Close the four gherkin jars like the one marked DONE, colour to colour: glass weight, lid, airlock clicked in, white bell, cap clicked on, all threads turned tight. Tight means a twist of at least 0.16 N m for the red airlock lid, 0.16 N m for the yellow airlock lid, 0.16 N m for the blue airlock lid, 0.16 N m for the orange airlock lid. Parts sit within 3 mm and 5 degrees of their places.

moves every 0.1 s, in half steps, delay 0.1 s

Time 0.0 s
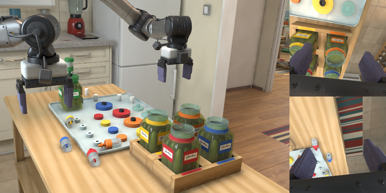C519 R445573424500600500413500450094e364532424 L529577519500600500587500550094e499540594

hold
R500498500
R500492500e500492500 L500502500e497496500
R500486500e500484500 Le496490499
R500478500e500478500 Le493484499
R500474500e500474500 Le493482499
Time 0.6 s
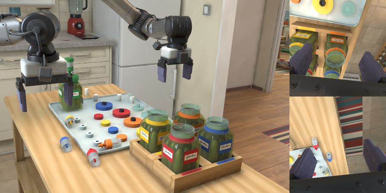C519 R445570424500600500413500450094e364529424 L529577519500600500587500550094e498538594

R500468500e500468500 Le490478499
R500464500e500462500 Le489474497
R500460500e500458500 Le489472497
R500460500e500458500 Le490472496
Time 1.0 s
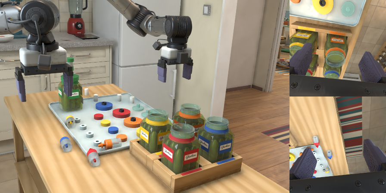C519 R445563424500600500413500450094e364522424 L529577519500600500587500550094e496533593

R500458500e500458500 Le490472496
R500458500e500460500 Le489472494
R500460500e501460501 Le489472494
R500464500e500464500 Le492474494
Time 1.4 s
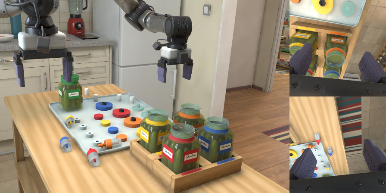C519 R445553424500600500413500450094e364513424 L529577519500600500587500550094e494527592

R500470500e500468500 Le493478496
R500476500e500476500 L500498500e493484496
R500482500e500482500 Le494486497
R500488500e500488500
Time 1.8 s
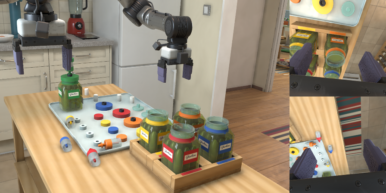C519 R445548424500600500413500450094e364508424 L529577519500600500587500550094e492523591

hold
hold
R500500500
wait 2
L499532513500500500460
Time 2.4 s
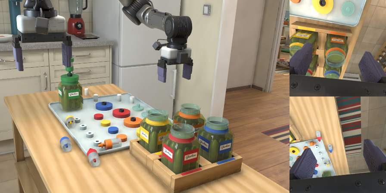C519 R445547424500600500413500450094e364507424 L529577519500600500587500550094e492523591

L499568527500500500460
L496602541500500500460
L497618545
L497626545500500500460
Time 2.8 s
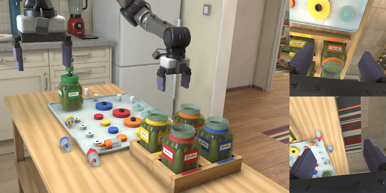C519 R445547424500600500413500450094e364507424 L529596526500600500587500550078e487526592

L496624544500500500460
L497610537499500499463
L499588530
L500550517
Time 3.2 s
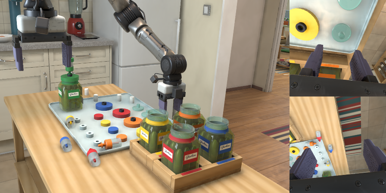C519 R445547424500600500413500450094e364507424 L528620534500600500587501550042e482532587

L500516506
hold
hold
L503516500
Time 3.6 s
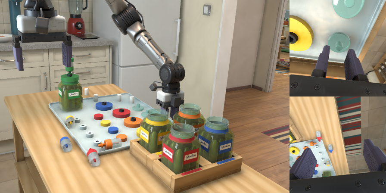C519 R445547424500600500413500450094e364507424 L528622535500600499587500550032e481533587

L504532501
L503538500
L500534500500500500478
L500522500
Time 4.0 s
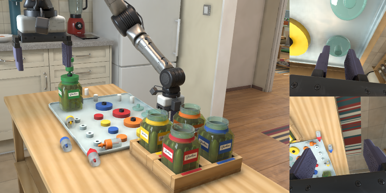C519 R445547424500600500413500450094e364507424 L529628535500600500587500550032e481535581

L501510501
L503502500
hold
hold
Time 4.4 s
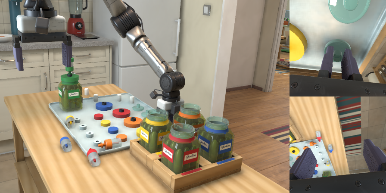C519 R445547424500600500413500450094e364507424 L529630535500600500587500550015e481535580

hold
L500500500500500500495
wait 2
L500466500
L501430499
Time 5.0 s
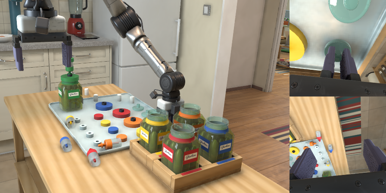C519 R445547424500600500413500450094e364507424 L529628535500600499587500550014e481535582

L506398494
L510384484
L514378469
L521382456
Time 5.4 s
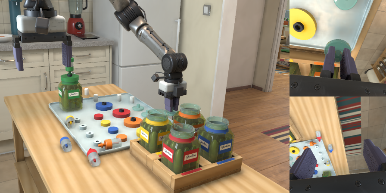C519 R445547424500600500413500450094e364507424 L531605532500600500587500550015e486527592

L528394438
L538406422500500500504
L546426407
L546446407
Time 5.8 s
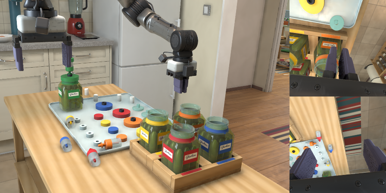C519 R446547424500600500413500450094e364507424 L539584514500600500587500550009e495524584

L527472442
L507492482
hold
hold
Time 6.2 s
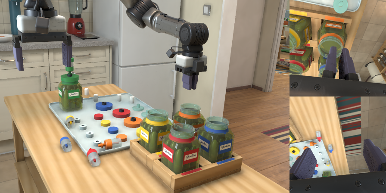C519 R445547425500600500413500450094e364507424 L541582509500600500587500550010e497524577

hold
L487514521493494496522
L472532542486490491500
L462568558482486487500
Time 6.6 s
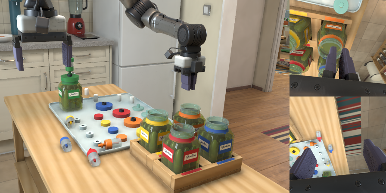C519 R445547424500600500413500450094e364507424 L538586514504600493584500554012e494525583

L466598554477484486500
L473618541476484484500
L482624530480484486500
L490614516486488489500
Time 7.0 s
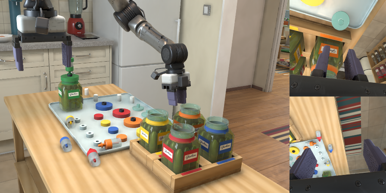C519 R445547424500600500413500450094e364507424 L533608522515597481578500562032e480532590

L496592504493494493500
L500552500
L500518500
hold
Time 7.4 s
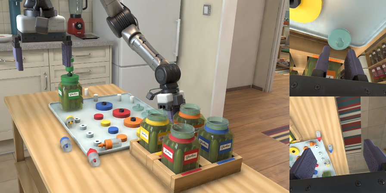C519 R445547424500600500413500450094e364507424 L533620523518596478576500564032e476536586

hold
L500516500499504499500
L501532501497510497500
L500538503497510497500
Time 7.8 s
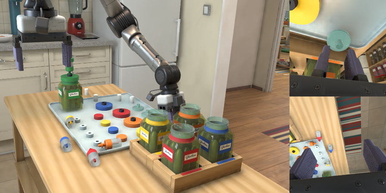C519 R445547424500600500413500450094e364507424 L533624523518596477579500562032e476537584

L500532503497510497478
L500522500
L500510500
L499504499
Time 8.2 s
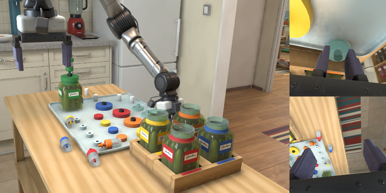C519 R445547424500600500413500450094e364507424 L533628523519595475581500558032e477537582

hold
L500500500
hold
hold
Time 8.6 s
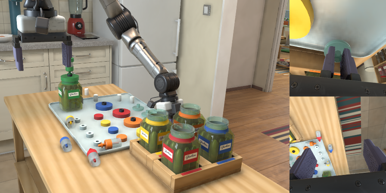C519 R445547424500600500413500450094e364507424 L533629523519595475581500558015e476537582

hold
L499484504
L494466508
L490448516
L489434517
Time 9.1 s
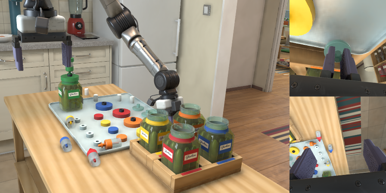C519 R445547424500600500413500450094e364507424 L532624524519595475581500558015e476535588

L494420508
L501410499501500501500
L510398482504498504500
L516392470507496507500
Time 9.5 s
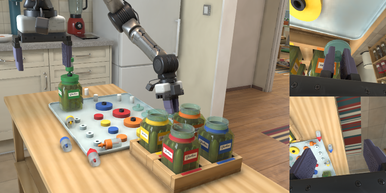C519 R445547424500600500413500450094e364507424 L531604525518596476581500559015e479529597

L526392452508494509500
L534404435511492509500
L543424418511492509500
L550444405510492510500
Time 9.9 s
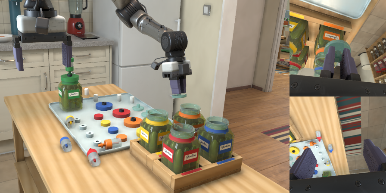C519 R445547424500600500413500450094e364507424 L538584512513598484578500563015e490526588

L554466398510492510500
L555484394513492510500
L554500393513492510500
L554512393510492510500
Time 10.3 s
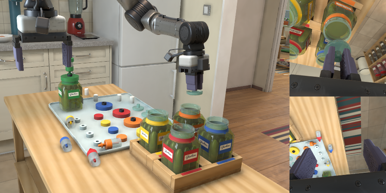C519 R445547424500600500413500450094e364507424 L549580491506600494574500567015e499526560

L547520408508494509500
L538524425508496506500
L533526439506496503500
L521528456503496503500
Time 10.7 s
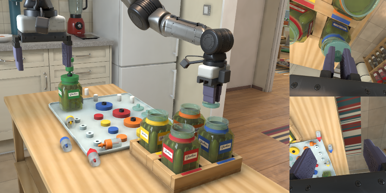C519 R445547424500600500413500450094e364507424 L558584474500600499571500570015e502518530

L513528476
L504520493
hold
hold
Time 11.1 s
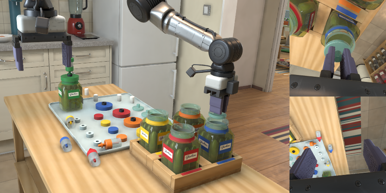C519 R445547424500600500413500450094e364507424 L559588471500600500570500571015e502513521

hold
L503520503
L506536506
L501530501e499440425
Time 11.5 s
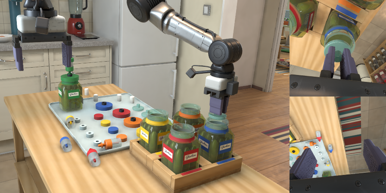C519 R445547424500600500413500450094e364507424 L560592472500600500570501571015e502509516

L500512500e497452446
Le499476476
L500500503501500499500e500494494
hold
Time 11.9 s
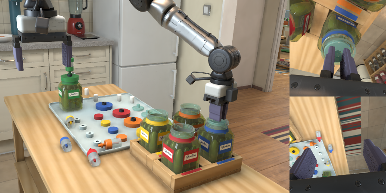C519 R445547424500600500413500450094e364507424 L560594472500600500570500571015e502503508

hold
hold
R500502500
R500504500 Le501488487
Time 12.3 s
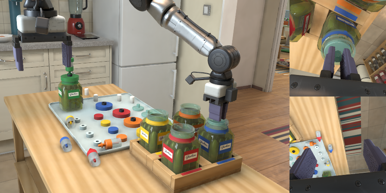C519 R445548424500600500413500450094e364507424 L560594472500600500570500571015e501503509

R500506500 Le504488484
R500506500 L501500499e503494492
Le501500499
hold
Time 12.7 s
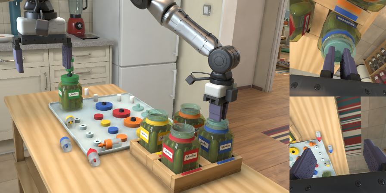C519 R445549424500600500413500450094e364508424 L560594472500600500570500571015e502502507

hold
L500500500e501502499
R500510500e500510500 L500510500e500510500
R500522500e500522500 L500522500e500522500
R499528501e500530500 L501528501e501528499
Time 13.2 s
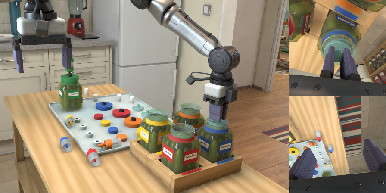C519 R445551424500600500413500450094e364510424 L560596472500600500570500571015e502504507

R500520500e500522500 L501520501e501520499
Le501508499
hold
hold
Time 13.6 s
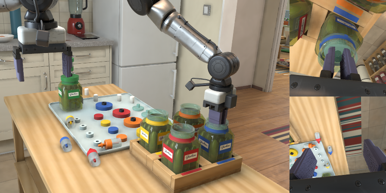C519 R445553424500600500413500450094e364513424 L560598472501600500570500571015e502506507

hold
hold
L500500500500500500510
L500500500500500500506
hold
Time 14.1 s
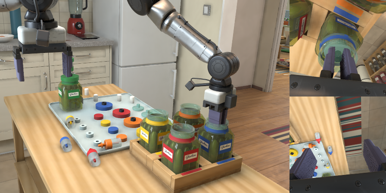C519 R445553424500600500413500450094e364513424 L560599472501600500570500571020e502506507

hold
hold
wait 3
R500496500 L500496500
R500484500e500484500 L500484500e500486500
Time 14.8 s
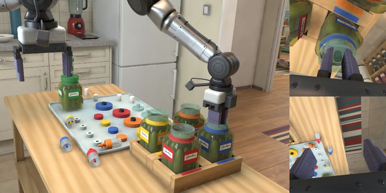C519 R445553424500600500413500450094e364513424 L560598472500600500570500571021e502506506

R500466500e500466500 L499466499e500470503
R500454500e500452500 L500454500e501454501
R500454500e500454500 L500452500e500450497
R500458500e500456500 L499458501e500460503
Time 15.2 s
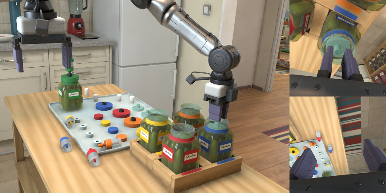C519 R445545424500600500413500450094e364504424 L560590472500600500570500571021e502497506

R500470500e500468500 L499472501e499474504
hold
hold
hold
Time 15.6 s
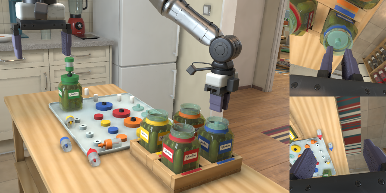C519 R445541424500600500413500450094e364500424 L560587472500600500570500571021e502494507

hold
hold
hold
hold
L503502503
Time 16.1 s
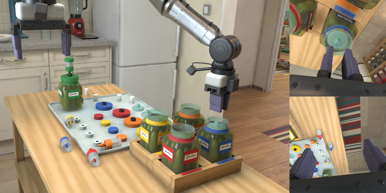C519 R445541424500600500413500450094e364500424 L560586472500600500570500571021e502494507

L503504506499498501500
L506508511499496501500
L507510513497496500500
L506510517496496501500e503530537
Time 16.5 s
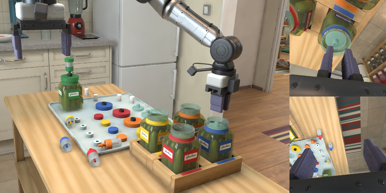C519 R445541424500600500413500450094e364500424 L561588474500600499569501572021e502499512

L507508521496494501500e501536547
L507506527497494500500e500542557
L503504531497494500500e501544564
L500500534497494500500e501542569
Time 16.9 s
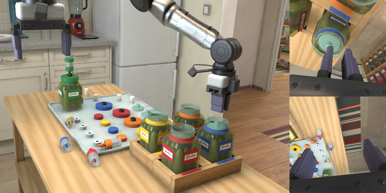C519 R445541424500600500413500450094e364500424 L562589480500600496565503576021e502507523

L498496538e498538572
L494492540497498500500e497536574
L490486541e494534579
L484482544499498501500
